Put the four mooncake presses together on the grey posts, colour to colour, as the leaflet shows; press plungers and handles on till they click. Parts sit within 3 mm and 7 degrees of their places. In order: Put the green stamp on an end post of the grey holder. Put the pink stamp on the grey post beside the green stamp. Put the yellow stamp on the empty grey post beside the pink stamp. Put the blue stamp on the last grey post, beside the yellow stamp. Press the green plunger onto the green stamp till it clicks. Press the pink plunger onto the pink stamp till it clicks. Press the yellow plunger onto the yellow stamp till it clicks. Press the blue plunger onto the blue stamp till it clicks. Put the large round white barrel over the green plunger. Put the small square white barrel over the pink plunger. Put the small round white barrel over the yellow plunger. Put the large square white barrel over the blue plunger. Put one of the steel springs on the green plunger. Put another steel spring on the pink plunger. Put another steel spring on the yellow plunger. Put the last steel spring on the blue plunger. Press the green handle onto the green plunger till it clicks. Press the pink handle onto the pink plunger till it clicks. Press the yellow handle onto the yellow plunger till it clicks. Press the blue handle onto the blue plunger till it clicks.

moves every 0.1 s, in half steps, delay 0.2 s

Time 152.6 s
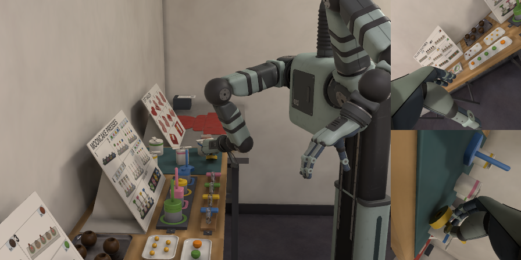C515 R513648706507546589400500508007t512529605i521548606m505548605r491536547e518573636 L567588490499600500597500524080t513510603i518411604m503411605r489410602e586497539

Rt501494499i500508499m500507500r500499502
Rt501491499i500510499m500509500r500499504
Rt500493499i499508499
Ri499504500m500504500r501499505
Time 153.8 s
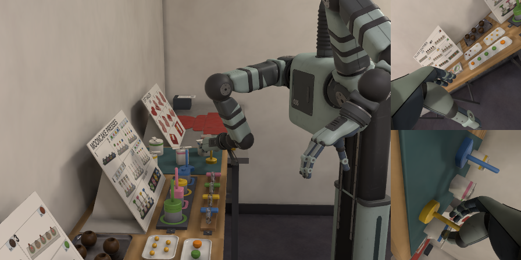C515 R513642701507546589400500508026t513520604i520559605m505559605r492534555e519566633 L567588490499600500597500524080t513510603i518411604m503411605r489410602e586497539

R499468486
R500488497
hold
hold
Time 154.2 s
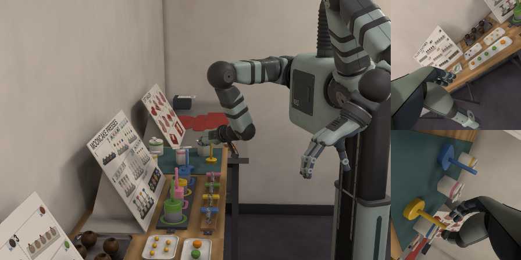C515 R513636698507546589400500508026t513520604i520559605m505559605r492534555e520558631 L567588490499600500597500524080t513510603i518411604m503411605r489410602e586497539

hold
hold
R501490502496506501500
R501480504491512502500t500498500i500502500m500503500
R499472506487518503500t500494500i500506500m500506500
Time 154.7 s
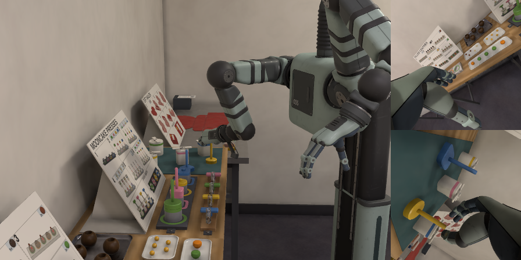C515 R513636698507546588400500508026t513520604i520559605m505559605r492534555e520557631 L567588490499600500597500524080t513510603i518411604m503411605r489410602e586497539

R498470507483524504500t500491500i500509500m500509500
R498470507480528504500t500489500i500510500m500510500
R501474507478530505500t500489500i500511500m500511500
R499476508478530508500i500507500
